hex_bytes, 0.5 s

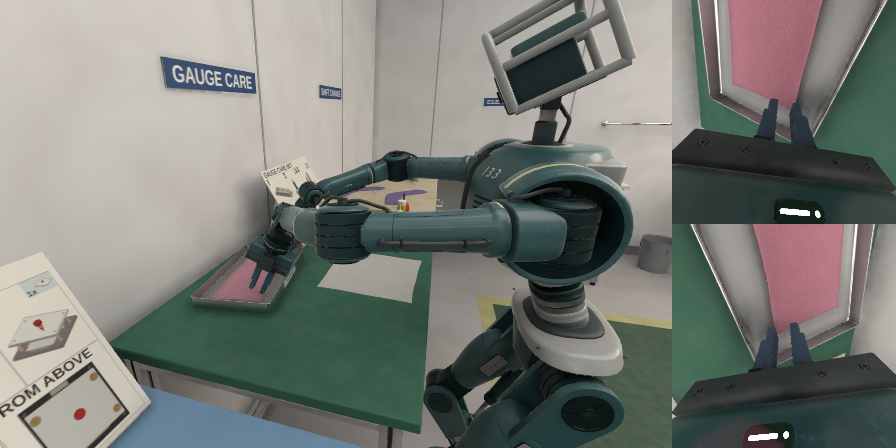R -165 432 977, -42 91 5, -90 -42 12, 18. L -203 430 748, -43 90 5, 89 43 -13, 18. Base. Camera 1324, 0 33 94, 100 1 0

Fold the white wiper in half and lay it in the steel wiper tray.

74154D43392F7DD898A1F8D7A4146A6DA81B878A21800800800
